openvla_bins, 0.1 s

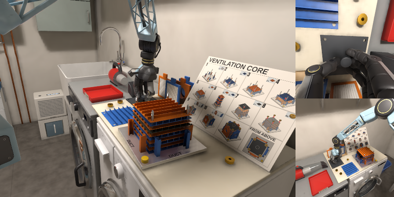R -16 -13 1015, -9 88 47, -48 -45 75, 29, tips 0 -24 176, 30 13 177, 0 29 180, -30 15 176. Base. Camera 402, 3 -93 -36

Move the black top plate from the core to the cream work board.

128 128 128 128 128 128 26 128 125 129 128 128 128 128 135 130 128 128 128 128 128 128
